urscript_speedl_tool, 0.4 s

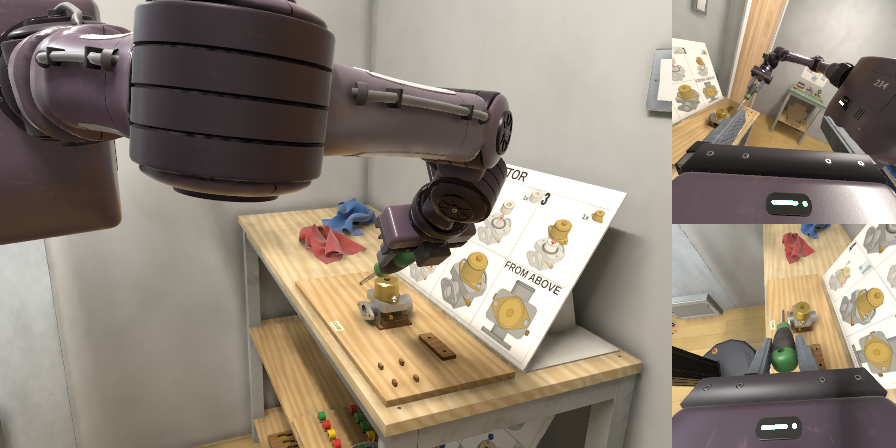R 88 242 680, -24 65 72, 95 0 31, 32. L -218 100 1007, 46 7 -89, -83 -33 -45, 110. Base. Camera 427, 0 28 96, 100 -1 0

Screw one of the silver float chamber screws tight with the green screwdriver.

speedl(in_tool([0.237, 0.026, 0.016, -0.05, -1.16, 0.07]), a=5) # right
rq_move(255) # right
speedl(in_tool([0.000, -0.001, -0.001, 0.00, 0.00, 0.00]), a=5) # left
rq_move(0) # left
set_base([0.000, 0.000, 0.000])
